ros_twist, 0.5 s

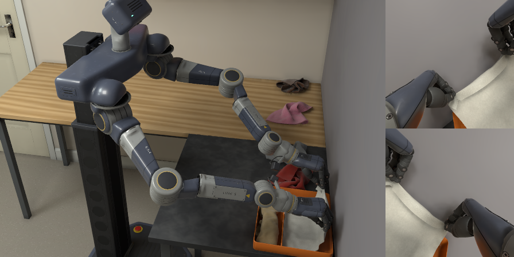R 783 -201 115, 48 9 -87, 85 21 49, 0, tips 14 41 125, 18 50 125, 4 52 127, -13 47 122, -27 49 109. L 769 -12 117, 48 -2 -88, -87 7 -48, 0, tips 14 -46 124, 21 -50 126, 5 -48 126, -12 -47 122, -28 -49 109. Base. Camera 689 -1295 1129, -25 81 -54, 96 29 -1

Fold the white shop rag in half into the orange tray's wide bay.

right_twist: {linear: {x: -0.031, y: -0.006, z: -0.033}, angular: {x: -0.01, y: 0.21, z: 0.00}}
right_gripper: {position: 0.000}
right_thumb: {thumb_x: 0.000, thumb_y: 0.000, thumb_z: 0.000}
right_index: {index_x: 0.000, index_y: 0.000, index_z: 0.000}
right_middle: {middle_x: 0.000, middle_y: 0.000, middle_z: 0.000}
right_ring: {ring_x: 0.000, ring_y: 0.000, ring_z: 0.000}
right_little: {little_x: 0.000, little_y: 0.000, little_z: 0.000}
left_twist: {linear: {x: -0.030, y: -0.008, z: -0.033}, angular: {x: -0.01, y: 0.20, z: 0.00}}
left_gripper: {position: 0.000}
left_thumb: {thumb_x: 0.000, thumb_y: 0.000, thumb_z: 0.000}
left_index: {index_x: 0.000, index_y: 0.000, index_z: 0.000}
left_middle: {middle_x: 0.000, middle_y: 0.000, middle_z: 0.000}
left_ring: {ring_x: 0.000, ring_y: 0.000, ring_z: 0.000}
left_little: {little_x: 0.000, little_y: 0.000, little_z: 0.000}
cmd_vel: {linear: {x: 0.000, y: 0.000}, angular: {z: 0.000}}
